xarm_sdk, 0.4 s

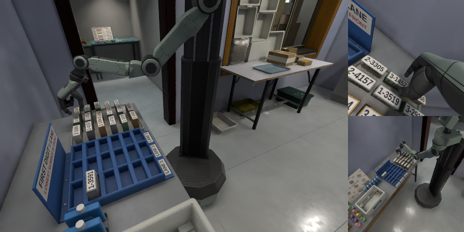R 336 -669 126, -5 7 -100, 59 -81 -9, 22, tips 20 28 149, 20 85 150, 8 52 89, -13 48 80. Base. Camera 1047 -25 587, -84 -12 -54, -13 99 -1
arm.set_servo_cartesian([336.2, -669.3, 126.4, -174.9, -0.1, 36.0])
arm.set_gripper_position(159)
arm.move_thumb(19.6, 27.7, 148.6)
arm.move_index(20.0, 84.9, 149.8)
arm.move_middle(8.4, 51.8, 89.2)
arm.move_ring(-13.4, 48.5, 79.7)
base.move(0.0, 0.0, 0.0)

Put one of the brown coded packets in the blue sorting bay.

arm.set_servo_cartesian([269.5, -723.1, 119.7, -174.1, -0.1, 36.1])
arm.move_thumb(19.4, 27.5, 148.6)
arm.move_index(20.0, 84.7, 149.8)
arm.move_middle(8.3, 51.9, 89.4)
arm.move_ring(-13.4, 48.9, 79.2)
base.move(0.1, 0.0, 0.0)
